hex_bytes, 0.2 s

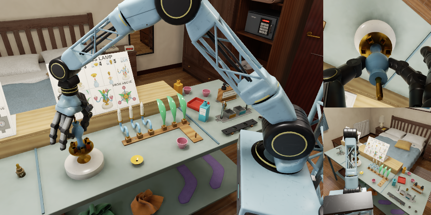R -340 601 759, -2 100 -4, -54 -5 -84, 36, tips 0 -31 175, 30 95 176, 0 28 177, -30 94 177. Base. Camera 1651, 1 54 84, 100 -1 0

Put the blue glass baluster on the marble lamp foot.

8077FB80D800800800E7980075083780080080080091586E800800800800800800
